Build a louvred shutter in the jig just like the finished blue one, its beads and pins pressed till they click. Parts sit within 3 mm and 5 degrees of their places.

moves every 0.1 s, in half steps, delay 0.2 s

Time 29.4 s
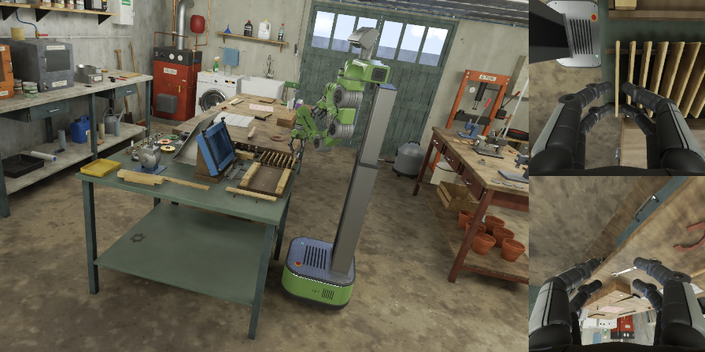C523 R621647909480591537412500453048t518468647i518532646m482532646r482468646e636631819 L578683795501600499403501522013t518514646i518486647m482485646r482514647e605644727

hold
hold
hold
hold
hold
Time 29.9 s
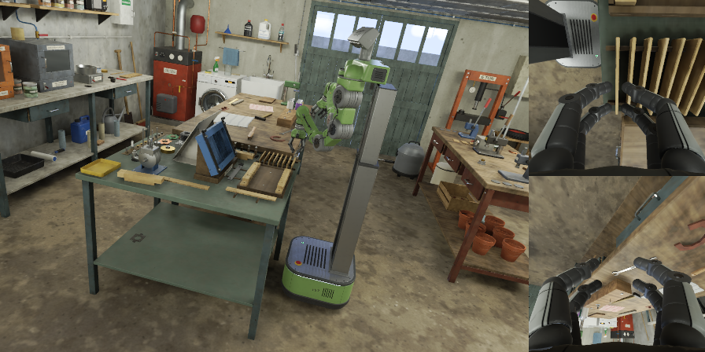C523 R620646908480590538412500453048t518468647i518532646m482532646r482468646e636631820 L577683795501600500402501522013t518514646i518486647m482485646r482514647e605644728

hold
hold
hold
hold
L500512497
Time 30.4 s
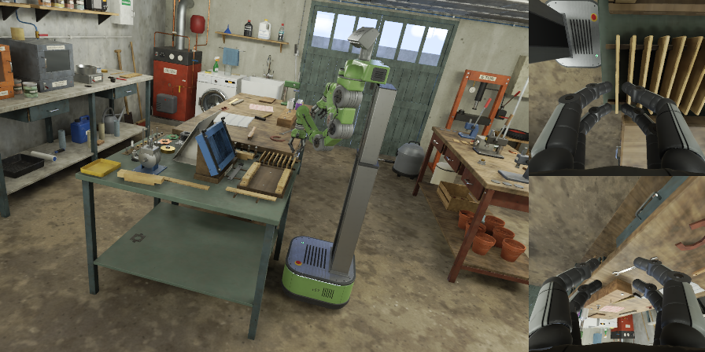C523 R621647909480591538412500453048t518468647i518532646m482532646r482468646e636631820 L578683796501600499402501522013t518514646i518486647m482485646r482514647e605644728

L502528499501498502500
L500546497
L499552498
L500546497
L500532497
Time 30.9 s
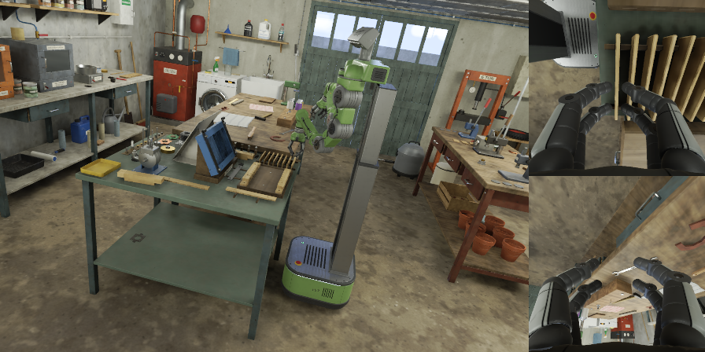C523 R621647909480591538412500453048t518468647i518532646m482532646r482468646e636631820 L577692796500600499402500521013t518514646i518486647m482485646r482514647e606647727

L500516497
hold
hold
hold
hold
L505512496
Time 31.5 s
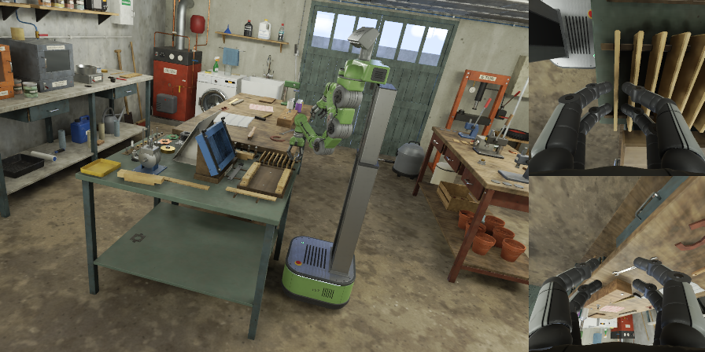C523 R621647909480591538412500453048t518468647i518532646m482532646r482468646e636631820 L577696795500600500402500521013t518514646i518486647m482485646r482514647e606648726

L505526496
L506528498
L503520498
L503510498
hold
